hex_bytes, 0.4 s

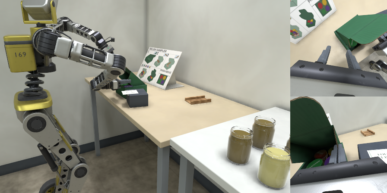R -104 337 1295, 89 1 45, 45 4 -89, 2. L -206 248 1463, 57 82 3, -30 24 -93, 49. Base. Camera 1250, 0 32 95, 100 0 0

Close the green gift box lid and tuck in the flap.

800800800800800800FFF97276975563F637AAB6F7800800800
